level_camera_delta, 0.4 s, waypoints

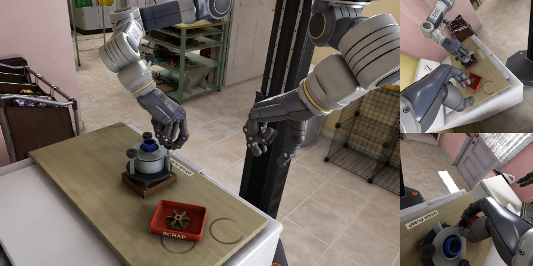R -47 407 664, 0 100 0, 96 0 -29, 18, tips 15 31 124, 24 63 125, 6 63 125, -10 43 56, -22 42 51. L 146 294 463, -1 100 0, 71 0 -71, 29, tips 15 -24 124, 24 -69 125, 6 -69 125, -10 -40 66, -21 -40 59. Base. Camera 567, 4 49 87, 100 -7 0

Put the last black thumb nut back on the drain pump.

R500507499500524499485t501510497i499494498m500494498r500500501l500500500 L500500500500500500499t500500500i501499500m500500500l500500500 B500500500
